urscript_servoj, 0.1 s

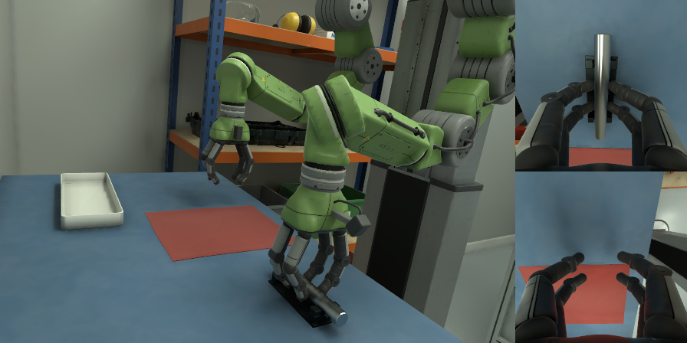R joints -5 -35 61 84 124 142 -50, 389 -169 71, 0 0 -100, -100 0 0, 47, tips 18 -32 147, 18 32 147, -18 32 147, -18 -32 147. L joints 9 -22 55 71 133 130 -56, 439 256 31, 0 0 -100, 100 1 0, 19, tips 18 18 146, 18 -17 146, -18 -17 146, -18 17 146. Torso joints 819. Base. Camera 757 636 308, -48 -85 -24, -88 47 11
servoj([-0.0955, -0.6146, 1.0684, 1.4669, 2.1717, 2.4748, -0.8670]) # right
rq_move(159) # right
set_thumb([0.018, -0.032, 0.147]) # right
set_index([0.018, 0.032, 0.147]) # right
set_middle([-0.018, 0.032, 0.147]) # right
set_ring([-0.018, -0.032, 0.147]) # right
servoj([0.1606, -0.3872, 0.9536, 1.2382, 2.3212, 2.2645, -0.9702]) # left
rq_move(216) # left
set_thumb([0.018, 0.018, 0.146]) # left
set_index([0.018, -0.017, 0.146]) # left
set_middle([-0.018, -0.017, 0.146]) # left
set_ring([-0.018, 0.017, 0.146]) # left
set_torso([0.819])
set_base([0.000, 0.000, 0.0000])

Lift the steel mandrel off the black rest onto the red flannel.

rq_move(158) # right
rq_move(228) # left
set_thumb([0.018, 0.012, 0.145]) # left
set_index([0.018, -0.012, 0.144]) # left
set_middle([-0.018, -0.012, 0.144]) # left
set_ring([-0.018, 0.011, 0.144]) # left
set_base([0.000, 0.000, -0.0001])
